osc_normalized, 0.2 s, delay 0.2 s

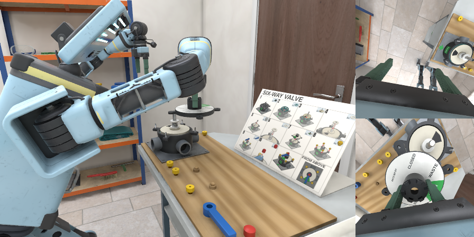R 558 -83 238, 0 1 -100, 50 87 1, 57. L 489 317 345, 0 0 -100, 0 -100 0, 110. Base. Camera 59 -871 442, 45 85 -28, 88 -48 -3

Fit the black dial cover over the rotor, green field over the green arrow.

[-0.038, 0.088, -0.001, -0.012, -0.008, 0.220, 0.15, 0.000, 0.000, 0.000, 0.000, 0.000, 0.000, -1.00, 0.000, 0.000, 0.000]
